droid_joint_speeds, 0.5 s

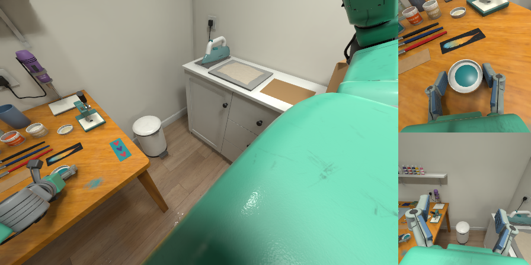R joints 159 90 76 138 67 69 63, 400 -421 1329, 100 2 -7, 1 -98 -19, 116. L joints 62 33 91 96 10 51 76, 642 123 766, 79 -22 -57, -26 -97 0, 71. Torso joints 267. Base. Camera 97 -59 1269, 46 -48 -74, -72 -69 0

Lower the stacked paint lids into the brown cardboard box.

[0.00, 0.00, 0.00, 0.00, 0.00, 0.00, 0.00, 0.00, 0.04, 0.01, 0.00, 0.04, 0.05, 0.04, -0.02, 0.55, 0.000, 0.000, 0.000, 0.000]
